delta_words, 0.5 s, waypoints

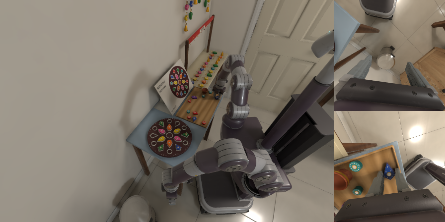R 395 1004 1000, 0 100 0, 80 0 -60, 33. L -16 895 211, 0 100 0, 2 0 -100, 94. Base. Camera 1030, -4 76 65, 100 5 0

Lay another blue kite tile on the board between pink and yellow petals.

R left 32 up 43 near 22 cw 3 close 33 L right 0 tipaway 0 B500500500
